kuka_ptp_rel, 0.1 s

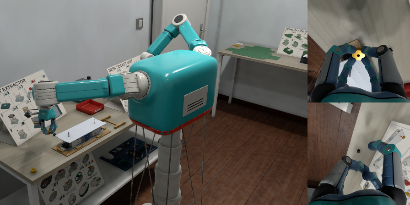R joints 110 56 -123 121 97 -48 95, 376 -222 146, 0 0 -100, 94 -34 0, 0, tips 0 18 98, 33 0 123, 0 19 87, -33 0 123. L joints 59 79 -74 100 -92 70 59, 433 430 104, 0 0 -100, 90 43 0, 19, tips 0 15 122, 16 0 122, 0 -17 122, -16 0 122. Torso joints 491. Base. Camera -849 1152 912, 59 -70 -41, -75 -66 4

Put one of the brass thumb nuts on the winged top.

L: PTP_REL {A1 1.91, A2 -1.07, A3 0.79, A4 2.79, A5 -0.01, A6 2.46, A7 9.24}
L: GRIP(3.4)
L: SET_thumb({thumb_x 0.0, thumb_y -2.0, thumb_z -2.0})
L: SET_index({index_x -3.0, index_y 0.0, index_z -4.0})
L: SET_middle({middle_x 0.0, middle_y 3.0, middle_z -4.0})
L: SET_ring({ring_x 3.0, ring_y 0.0, ring_z -4.0})
